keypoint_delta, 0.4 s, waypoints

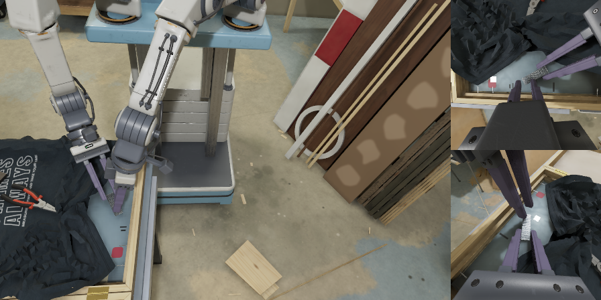R -225 682 397, 40 69 -60, -83 0 -55, 20. L -190 656 357, -27 95 -15, -16 11 98, 20. Camera 702, 8 77 63, 99 -10 0

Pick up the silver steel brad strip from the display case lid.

R505501515496500498504500503 L469499490552508537552516528
